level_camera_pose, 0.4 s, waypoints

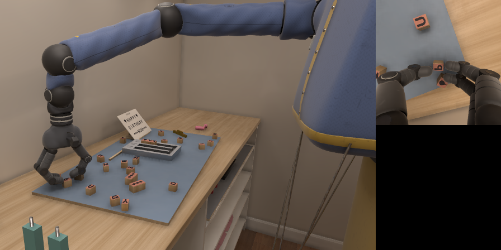R -356 421 796, 0 100 -1, -72 -1 -69, 24, tips 0 -24 159, 15 22 160, -15 22 161. Base. Camera 455, 1 28 96, 100 -5 0
R411605449500600499428499431024t500500500i500500500m500500500 B500500500

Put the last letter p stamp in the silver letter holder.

R411605449500600500428500430014t500505500i500495500m500494500
